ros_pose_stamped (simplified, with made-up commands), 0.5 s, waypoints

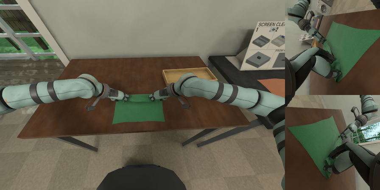R 505 -95 22, 34 1 -94, 3 100 2, 32, tips 13 16 104, 18 60 107, 4 62 105. L 506 103 23, 34 0 -94, -4 100 -1, 32, tips 13 -17 105, 18 -62 106, 4 -61 105. Base. Head -2 38. Camera 208 -2 454, 61 -2 -79, -3 -100 1
right_pose: {position: {x: 0.5051, y: -0.0947, z: 0.0218}, orientation: {x: 0.014, y: 0.985, z: 0.005, w: 0.173}}
right_gripper: {position: 0.0324}
right_thumb: {thumb_x: 0.0131, thumb_y: 0.0163, thumb_z: 0.1044}
right_index: {index_x: 0.0176, index_y: 0.0605, index_z: 0.1066}
right_middle: {middle_x: 0.0036, middle_y: 0.0622, middle_z: 0.1055}
left_pose: {position: {x: 0.5062, y: 0.1034, z: 0.0229}, orientation: {x: -0.021, y: 0.985, z: -0.003, w: 0.172}}
left_gripper: {position: 0.0321}
left_thumb: {thumb_x: 0.0127, thumb_y: -0.0170, thumb_z: 0.1050}
left_index: {index_x: 0.0179, index_y: -0.0619, index_z: 0.1060}
left_middle: {middle_x: 0.0035, middle_y: -0.0614, middle_z: 0.1052}
base: {forward: 0.0000, left: 0.0000, turn_left: 0.000}
head: {pan: -0.030, tilt: 0.665}

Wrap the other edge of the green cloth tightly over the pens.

right_pose: {position: {x: 0.4231, y: -0.1040, z: 0.0334}, orientation: {x: 0.014, y: 0.999, z: 0.002, w: 0.049}}
right_gripper: {position: 0.0403}
right_thumb: {thumb_x: 0.0130, thumb_y: 0.0129, thumb_z: 0.1045}
right_index: {index_x: 0.0175, index_y: 0.0663, index_z: 0.1056}
right_middle: {middle_x: 0.0038, middle_y: 0.0650, middle_z: 0.1054}
left_pose: {position: {x: 0.4193, y: 0.1055, z: 0.0337}, orientation: {x: -0.022, y: 0.999, z: -0.001, w: 0.048}}
left_gripper: {position: 0.0408}
left_thumb: {thumb_x: 0.0126, thumb_y: -0.0120, thumb_z: 0.1042}
left_index: {index_x: 0.0178, index_y: -0.0660, index_z: 0.1054}
left_middle: {middle_x: 0.0039, middle_y: -0.0656, middle_z: 0.1047}
base: {forward: 0.0000, left: 0.0001, turn_left: 0.000}
head: {pan: -0.032, tilt: 0.665}
